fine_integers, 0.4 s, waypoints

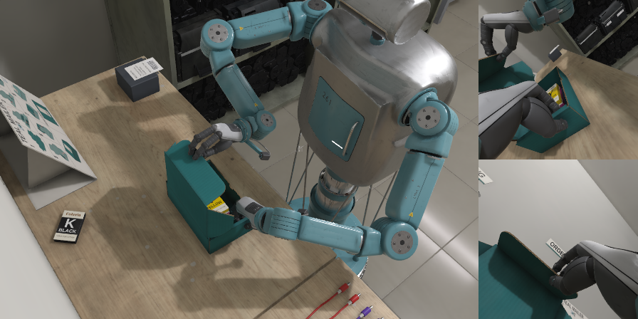R 563 -40 240, 93 5 -37, 37 2 93, 0, tips 15 40 123, 22 53 124, 2 53 126. L 493 102 61, 4 -17 -98, -19 97 -17, 5, tips 13 -35 123, 17 -53 125, 3 -56 124. Base. Camera 916 645 1169, -37 -52 -77, -85 53 5
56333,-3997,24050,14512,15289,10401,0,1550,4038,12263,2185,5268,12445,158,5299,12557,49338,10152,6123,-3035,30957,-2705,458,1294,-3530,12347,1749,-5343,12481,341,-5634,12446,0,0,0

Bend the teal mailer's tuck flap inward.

57026,-3991,20859,13838,14534,11016,0,1766,5739,11592,1947,3991,11823,465,4111,11939,49317,10171,5826,-3052,30991,-2680,0,1744,-5636,11533,1979,-3826,11808,408,-5034,12183,11,-12,0
